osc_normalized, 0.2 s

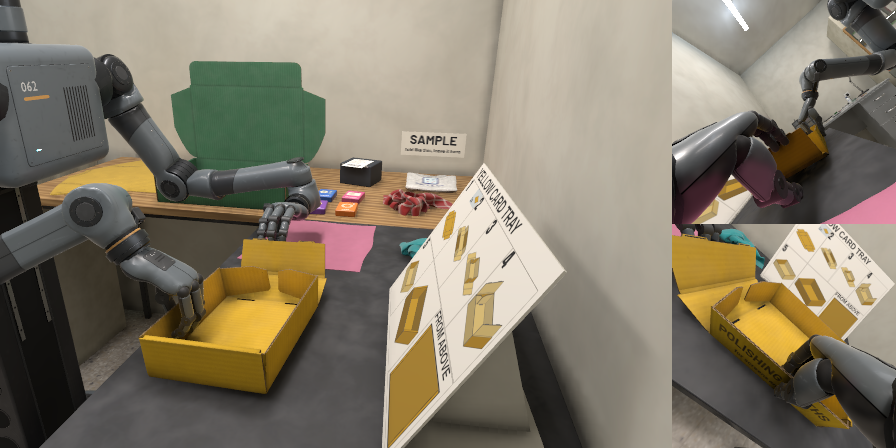R 457 -224 31, 0 0 -100, 100 0 0, 0, tips 17 41 124, 24 55 124, 6 54 124, -13 52 120. L 531 33 60, -2 -77 -64, 2 64 -77, 59, tips 17 -9 123, 27 -84 125, 6 -85 125, -16 -84 121. Base. Camera 803 -809 444, -15 92 -35, 99 16 1

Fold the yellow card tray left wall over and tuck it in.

[0.004, -0.005, -0.007, 0.000, 0.000, 0.000, 0.99, 0.000, 0.000, 0.000, 0.000, 0.000, 0.000, 0.000, 0.000, 0.000, 0.000, 0.000, 0.000, 0.007, -0.027, 0.008, 0.009, -0.003, -0.045, -0.26, 0.000, 0.000, 0.000, 0.000, -0.005, -0.006, 0.000, 0.000, 0.000, 0.000, 0.000, 0.000, 0.000, 0.000, 0.000]
